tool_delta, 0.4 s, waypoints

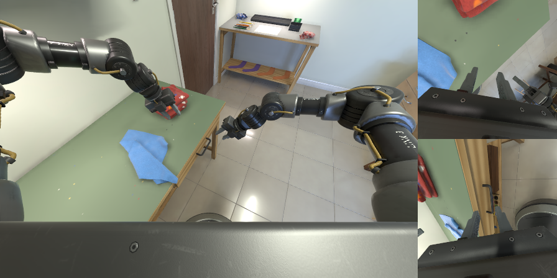R 63 565 428, -55 81 19, 77 58 -26, 35. L -164 455 462, 33 94 13, 92 -35 16, 42. Base. Head 0 54. Camera 1383, 0 81 58, 100 0 0

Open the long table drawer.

R473522613524509512500 L500500500 B500500500 E500500
